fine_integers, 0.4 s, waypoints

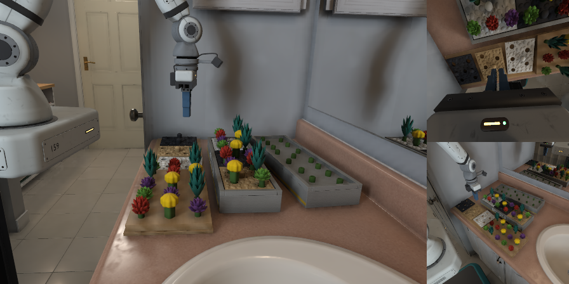R 424 205 141, 0 0 -100, 5 -100 0, 5. Base. Camera 577 -630 302, -8 96 -28, 100 9 2
42354,20469,14134,-31383,-751,37,485,0,0,0

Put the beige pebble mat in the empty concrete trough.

39280,22068,5847,-31290,-2910,60,3600,11,0,-1
